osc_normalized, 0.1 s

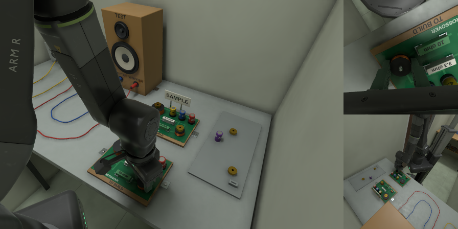R 329 84 828, 1 0 -100, -19 98 0, 34. Base. Camera 243 -175 1310, 40 64 -66, 87 -50 5

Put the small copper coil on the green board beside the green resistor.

[0.000, 0.000, 0.000, 0.000, 0.000, 0.000, 0.10, 0.000, 0.000, 0.000]
